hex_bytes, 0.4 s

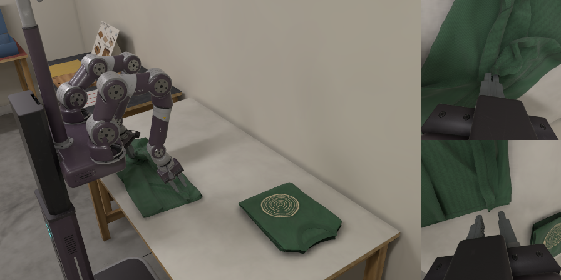R -192 1043 1431, 31 94 15, 82 -35 46, 30. L -459 1083 1772, 19 97 15, 46 -23 86, 2. Base. Camera 1137, -3 50 87, 100 6 0

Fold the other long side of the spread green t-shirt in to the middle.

800800800800800800AD980E7D884C81E8127D1FFF800800800
